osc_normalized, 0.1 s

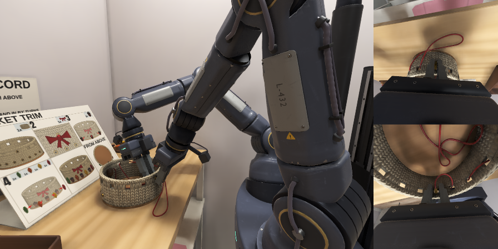R 450 15 74, -41 10 -91, -24 -97 1, 17. L 408 27 71, 41 -10 -91, 24 97 0, 7. Base. Camera 213 520 347, 22 -95 -20, -97 -23 1

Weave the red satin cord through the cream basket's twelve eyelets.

[0.019, -0.003, 0.064, 0.000, 0.000, 0.000, 0.69, -0.045, 0.009, -0.003, 0.000, 0.000, 0.000, 1.00, 0.000, 0.000, 0.000]
